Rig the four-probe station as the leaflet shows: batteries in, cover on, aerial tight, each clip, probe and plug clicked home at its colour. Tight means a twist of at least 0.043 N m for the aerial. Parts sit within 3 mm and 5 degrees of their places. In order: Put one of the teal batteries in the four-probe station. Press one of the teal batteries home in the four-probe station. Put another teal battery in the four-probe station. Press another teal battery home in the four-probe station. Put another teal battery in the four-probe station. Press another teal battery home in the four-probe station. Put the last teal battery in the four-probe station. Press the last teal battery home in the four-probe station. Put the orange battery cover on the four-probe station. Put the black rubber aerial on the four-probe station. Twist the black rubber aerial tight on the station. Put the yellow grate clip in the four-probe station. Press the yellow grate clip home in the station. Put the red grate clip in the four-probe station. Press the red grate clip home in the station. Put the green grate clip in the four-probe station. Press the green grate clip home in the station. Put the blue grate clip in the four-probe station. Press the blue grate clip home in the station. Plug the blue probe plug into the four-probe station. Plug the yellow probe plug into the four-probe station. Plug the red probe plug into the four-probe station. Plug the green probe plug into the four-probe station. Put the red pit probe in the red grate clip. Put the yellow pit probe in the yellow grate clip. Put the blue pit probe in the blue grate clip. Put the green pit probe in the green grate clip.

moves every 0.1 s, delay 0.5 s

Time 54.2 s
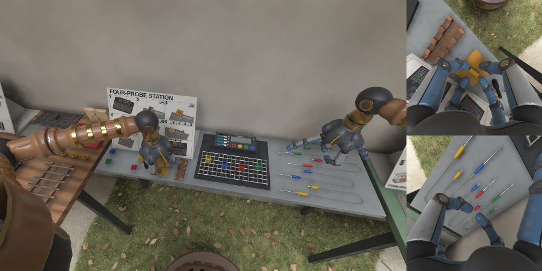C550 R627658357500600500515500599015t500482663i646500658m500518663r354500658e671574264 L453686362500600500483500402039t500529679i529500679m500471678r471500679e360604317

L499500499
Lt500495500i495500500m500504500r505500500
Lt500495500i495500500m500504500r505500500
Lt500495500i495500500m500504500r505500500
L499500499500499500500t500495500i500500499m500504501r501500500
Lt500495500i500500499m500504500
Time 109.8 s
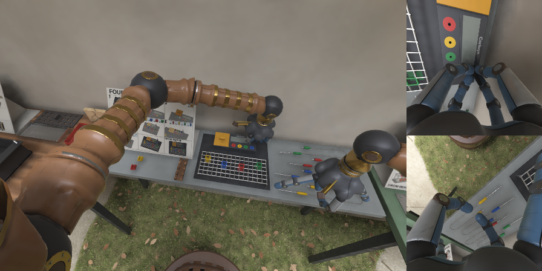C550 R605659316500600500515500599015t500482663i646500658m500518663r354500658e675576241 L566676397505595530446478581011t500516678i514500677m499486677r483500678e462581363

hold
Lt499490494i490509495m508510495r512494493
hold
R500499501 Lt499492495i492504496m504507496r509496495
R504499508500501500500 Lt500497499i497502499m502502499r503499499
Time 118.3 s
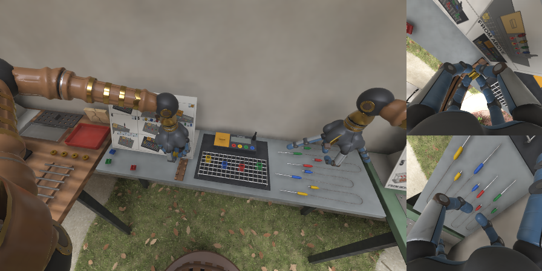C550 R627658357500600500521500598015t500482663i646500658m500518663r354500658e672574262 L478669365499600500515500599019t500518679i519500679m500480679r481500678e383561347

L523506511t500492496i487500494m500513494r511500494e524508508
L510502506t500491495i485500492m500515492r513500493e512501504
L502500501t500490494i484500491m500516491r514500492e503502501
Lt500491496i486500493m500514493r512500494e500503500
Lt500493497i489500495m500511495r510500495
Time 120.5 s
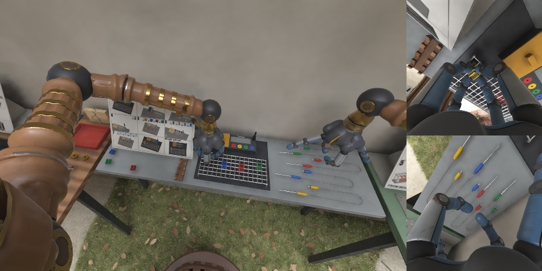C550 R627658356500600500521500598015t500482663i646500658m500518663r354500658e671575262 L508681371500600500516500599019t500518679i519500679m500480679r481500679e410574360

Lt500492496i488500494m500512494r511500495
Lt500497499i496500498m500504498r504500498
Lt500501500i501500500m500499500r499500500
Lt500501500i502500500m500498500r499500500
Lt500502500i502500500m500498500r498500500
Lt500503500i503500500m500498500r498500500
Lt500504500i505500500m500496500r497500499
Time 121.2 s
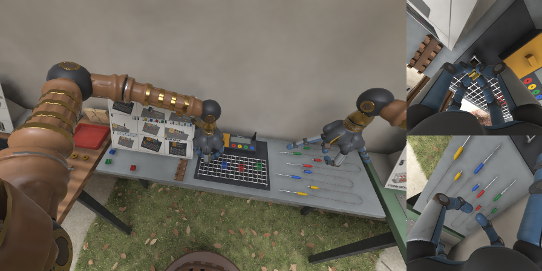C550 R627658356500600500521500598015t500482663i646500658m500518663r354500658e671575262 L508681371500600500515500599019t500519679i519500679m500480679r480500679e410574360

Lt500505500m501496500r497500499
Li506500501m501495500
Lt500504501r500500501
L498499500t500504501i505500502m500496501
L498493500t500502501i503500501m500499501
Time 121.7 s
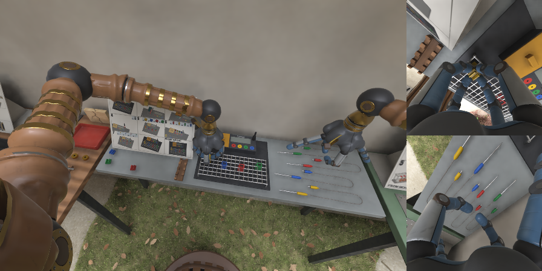C550 R627658356500600500521500598015t500482663i646500658m500518663r354500658e671575262 L508681371500600500515500599024t500521679i521500679m500478679r477500679e410574360

L498488499t500498499i497500499m500503499r503500498
L498487493t500493497i490500496m500509496r507500496e498492500
L498490487t500499500i498500500m500502500r499500500e498493500
L497496485i502500501e499498500
L497502487500500499500r496500502e497502499
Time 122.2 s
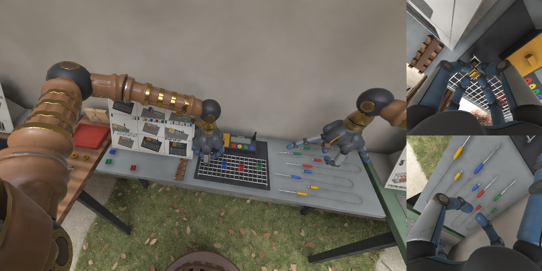C550 R627658356500600500521500598015t500482663i646500658m500518663r354500658e671575262 L507680372500600500515500599032t500525679i526500679m500473679r476500679e410573360

L498505492
L498507496
L499510497
L499512497t500501501
hold
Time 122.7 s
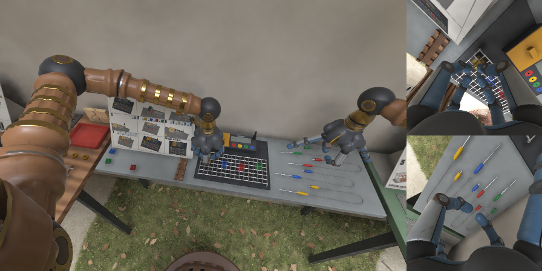C550 R627657356500600500521500598015t500482663i646500658m500518663r354500658e671574262 L507675366500600501515499599027t500523679i523500678m500477679r477500678e408569360

Lt500503502
Lt500504503
hold
L498509496t500509504i504500500m500496500r496500500
L498505498t500512504i505500500m500495500r495500500
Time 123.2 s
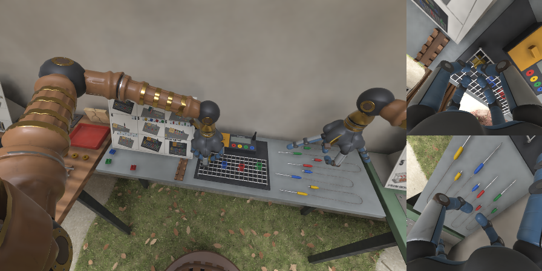C550 R627658357500600500521500598015t500482663i646500658m500518663r354500658e671575263 L507677367501600503515497599025t500521677i524500679m500477679r476500679e408571360

L497501500t500513504
L497500502t500513504
L497499502t500512504
L495495500
L491489498t500498499
L480490497t500494498
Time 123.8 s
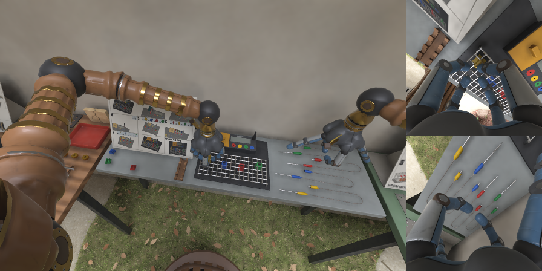C550 R627658357500600500521500598015t500482663i646500658m500518663r354500658e671575263 L506676367501600501515498599033t500525677i528500679m500473679r472500678e408570360

L467495495500499500500t500493498e472491489
L453499493500498500500
L443500492500498500500
L438501492499498500500e449493470
L437501492499497500500e452490467
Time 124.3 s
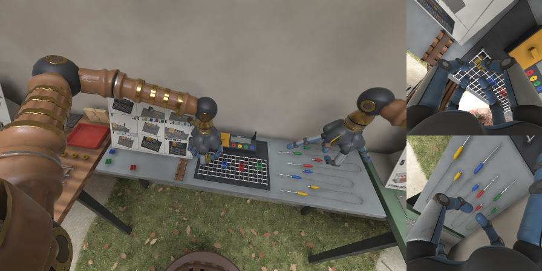C550 R627658356500600500521500598015t500482663i646500658m500518663r354500658e671575262 L502673366501600500515500599042t500533680i529500679m500472679r472500679e403568357

L437501491500497501500e453488464
L437501491500498501500e454489460
L437500492500498500500e458489457
L438501491500498500500e462487456
L441500491500498501500
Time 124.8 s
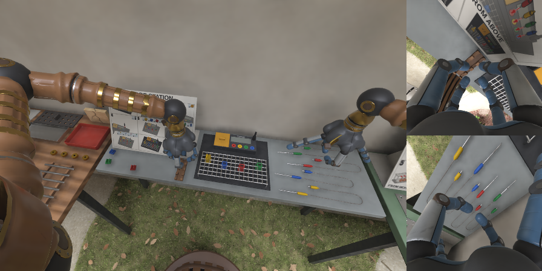C550 R627658356500600500521500598015t500482663i646500658m500518663r354500658e672575262 L472673363501600500511500599038t500529679i529500679m500472679r472500679e377563343

L445500492499498501500
L457501494499498500500
L470500496
L485500497500499501500
hold
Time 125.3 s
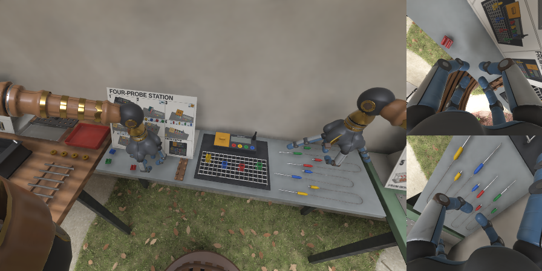C550 R628658357500600500521500598015t500482663i646500658m500518663r354500658e672575262 L438674358501600501507499600038t500529679i529500679m500472679r472500679e354556318

hold
hold
L500499499
L499499499
L497504501500499500500
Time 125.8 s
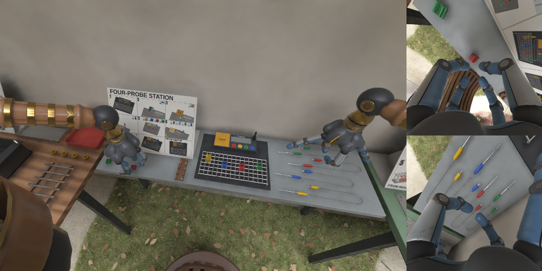C550 R628658357500600500521500598015t500482663i646500658m500518663r354500658e672575263 L425674357501600500505500600038t500529679i529500679m500472679r472500679e347553307

L492514506500496500500
L490521508500495500500
L491522506500496500500
L495518504501497500500e502512505
L498514501
L500509499
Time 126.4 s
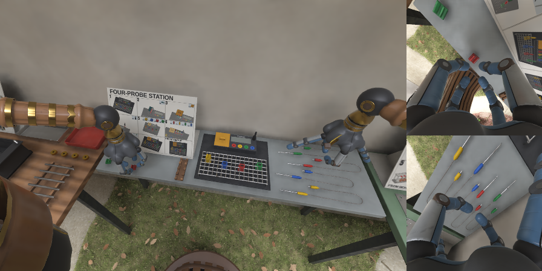C550 R627658357500600500521500598015t500482663i646500658m500518663r354500658e672575263 L424676357500600500503500600038t500529679i529500679m500472679r472500679e347556307

hold
hold
hold
hold
hold
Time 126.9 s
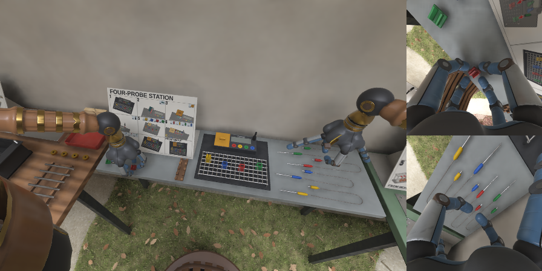C550 R628658357500600500521500598015t500482663i646500658m500518663r354500658e672575262 L421686360500600500497500600038t500529679i529500679m500472679r472500679e347562308

L501499499
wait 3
Lt500495500i495500500m500505500r504500500
hold
Lt500495500i495500500r504500500
Lt500495500i495500500m500505500r505500500
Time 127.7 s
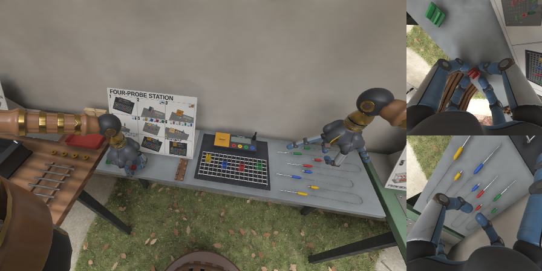C550 R628658357500600500521500598015t500482663i646500658m500518663r354500658e672575263 L421686360500600500498500600038t500529679i529500679m500472679r472500679e347562308

Lt500495500i495500500m500505500
Lt500495500i495500500m500505500r505500500
Li494500500m500505500r505500500
Lt500500499i499500499m500500499r505500500
Lt500496498i496500497m500505497r503500498
Lt500492496i490500494m500510494r508500495
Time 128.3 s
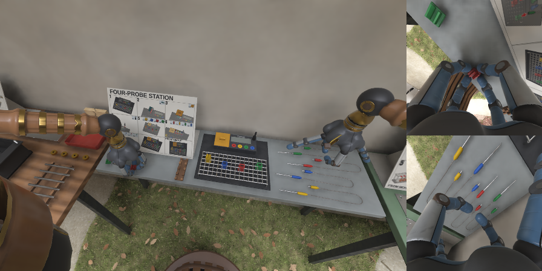C550 R628658357500600500521500598015t500482663i646500658m500518663r354500658e672575263 L421686360500600500498500600023t500521679i522500679m500478679r477500679e347562308

Lt500489495i485500493m500515493r512500493
Lt500492496i488500494m500512494r510500494
Li489500495
hold
hold
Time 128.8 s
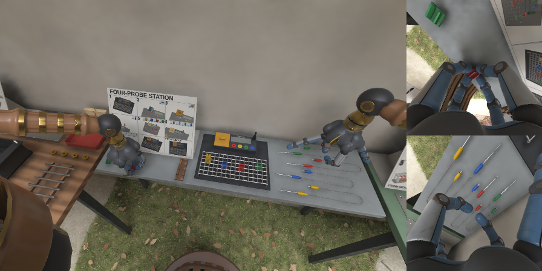C550 R628658357500600500521500598015t500482663i646500658m500518663r354500658e672575263 L421686360500600500498500600020t500519679i520500679m500480679r480500679e347562308

hold
hold
hold
L500491499
L502481499
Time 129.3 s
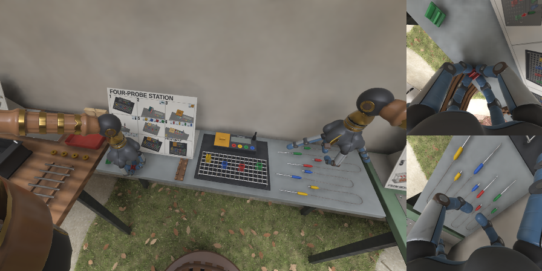C550 R628658357500600500521500598015t500482663i646500658m500518663r354500658e672575263 L421686360500600500498500600019t500519679i519500679m500480679r481500678e347562308

L507476499
L514475499500501500500
L527473499500502500500
L541473499500502500500e519489528
L553482499500503500500t500491496i487500493m500513494r510500495e528498540
L559493500499503500500t500490495i486500492m500514493r512500494e534507547
L562498499499503500500t500489494i484500491m500516492r513500493e537512548
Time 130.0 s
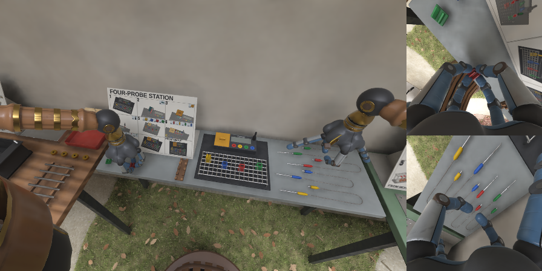C550 R628658357500600500521500598015t500482663i646500658m500518663r354500658e672575263 L423679360500600501498499600019t500519679i519500679m500480679r481500678e348556309

L561499499500503500500e541514546
L562499498500502499500i485500492e545513544
L561499498500502499500
L561499499501503499500
L561500499500503499500
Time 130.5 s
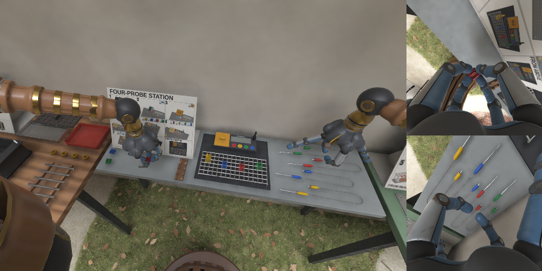C550 R627658357500600500521500598015t500482663i646500658m500518663r354500658e672575263 L449669360500600500502500600019t500518679i519500679m500480679r481500678e362556329

L561500499500503500500e556512532
L561500499501503500500e560509529
L561499499501503499500e558507524
L561499499500503499500
L560499499500503499500
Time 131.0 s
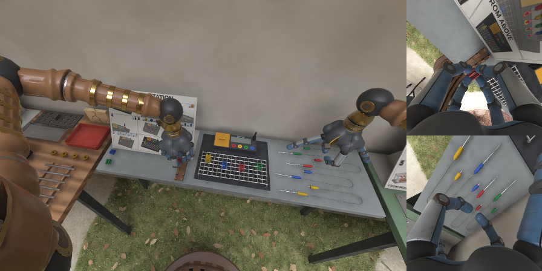C550 R627658356500600500521500598015t500482663i646500658m500518663r354500658e672575262 L483669360500600500508500600019t500518679i519500679m500480679r481499678e388563351

L560499499501502499500e559509512
L557504499501502499500e557510508
L552508499501503499500e553514504
L539510499e541513501
L525511499e527510500
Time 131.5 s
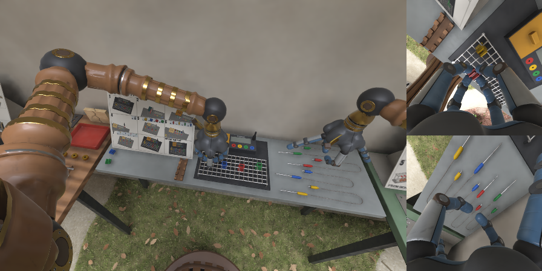C550 R627658356500600500521500598015t500482663i646500658m500518663r354500658e671575262 L517669360500600500513500599019t500518679i519500679m500480679r481499678e421568363

L511506500501501498500e512506500
L502501500e503503500
L499498499500500499500e499502500
Le502504499
hold
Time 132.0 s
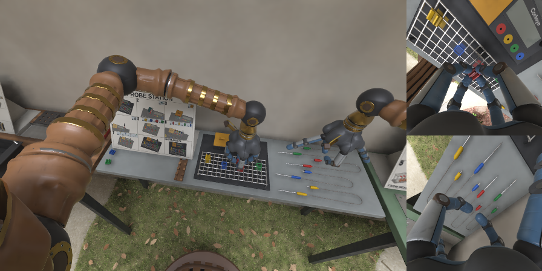C550 R627659356500600500521500598015t500482663i646500658m500518663r354500658e671575262 L544674359499600500517500599019t500518679i519500679m500480679r481499678e446573365

hold
L498501499t500490495m501516491
hold
L498498500
L498498500
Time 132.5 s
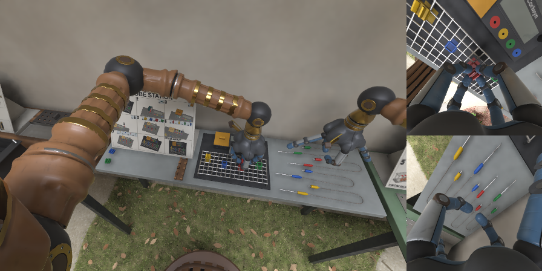C550 R627659356500600500521500598015t500482663i646500658m500518663r354500658e671575262 L547675360500600500517500598019t500518679i519500679m500480679r481499678e446574365

hold
hold
L498506499
L498512499500499500500
L498512499
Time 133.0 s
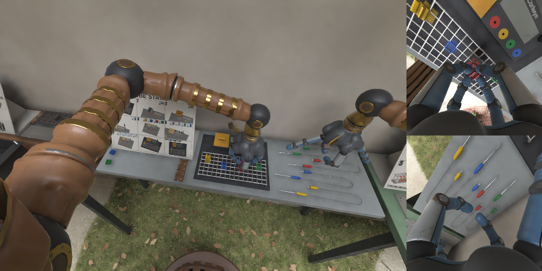C550 R627659356500600500521500598015t500482663i646500658m500518663r354500658e671575262 L546675360500600500517500599019t500518679i519500679m500480679r481500678e446575365

L498508499
L498505499
L499505499
hold
hold
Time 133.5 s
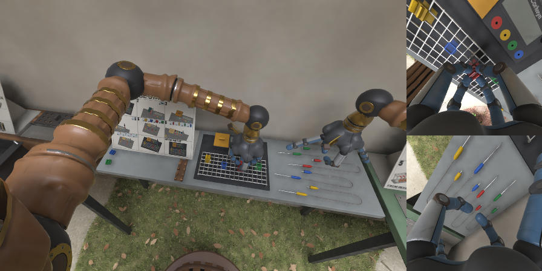C550 R627659356500600500521500598015t500482663i646500658m500518663r354500658e671575262 L546679360500600500516500599019t500518679i519500679m500480679r481500678e446578365

hold
Lt500495497i492500496m501508496r507500497
Lt500501500i499500500m500501500r501500500
Li501500500m500499500r499500500
Lt500501500i502500500m500499500r498500500
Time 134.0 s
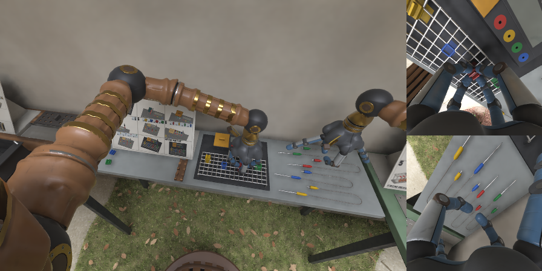C550 R627659356500600500521500598015t500482663i646500658m500518663r354500658e671575262 L546682360500600500516500599019t500518679i519500679m500480679r481500678e446579365

Lt500502499i502500499m500498499r498500499
Lt500503499i503500499m500497499r497500499
Lt500503500
Lm500499500r499500500
L498496499r501500501
L498489499i501500501
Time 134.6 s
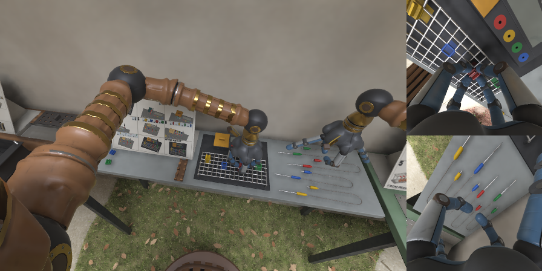C550 R627659356500600500521500598015t500482663i646500658m500518663r354500658e671575262 L546682360500600500516500599023t500520679i521500679m500478679r478500679e446579365

L498486496t500501500r501500500
L498488490e502491501
L497493485r499500500e504495500
L497499485500500501500
L497504489
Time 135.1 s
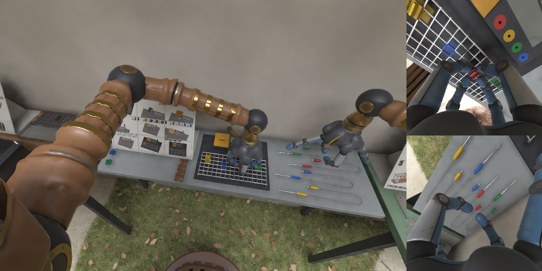C550 R627659356500600500521500598015t500482663i646500658m500518663r354500658e671575262 L546680360500600500516500599028t500523679i523500678m500476679r477500678e446578365

L498507494
L499508498
L499511498
L498511497
Lt500502502
